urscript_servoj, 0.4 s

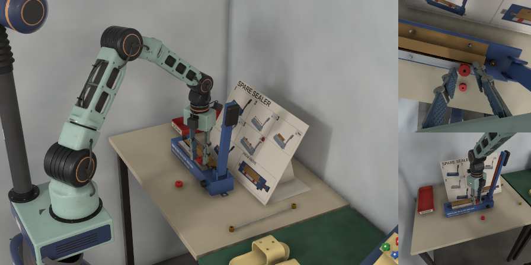R joints -28 36 -14 96 11 49 164, 527 157 893, 0 0 -100, 42 -91 0, 37. Torso joints 332. Camera -348 -1347 1979, 44 75 -50, 87 -50 0
servoj([-0.4860, 0.6318, -0.2448, 1.6805, 0.1947, 0.8494, 2.8617])
rq_move(186)
set_torso([0.332])

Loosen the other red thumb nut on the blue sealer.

servoj([-0.4884, 0.6304, -0.2453, 1.6843, 0.1902, 0.8428, 2.8603])
rq_move(255)
